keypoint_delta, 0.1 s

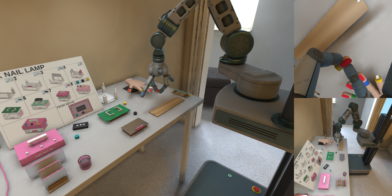R 53 385 826, 1 100 1, -73 0 69, 10, tips 0 -14 156, 125 0 136, 0 15 156, -126 0 136. Base. Camera 468, -1 46 89, 100 3 0

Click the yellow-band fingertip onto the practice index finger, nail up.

R480500496493500518498500490t500525484i500500500m500460467r500500500 B500500500
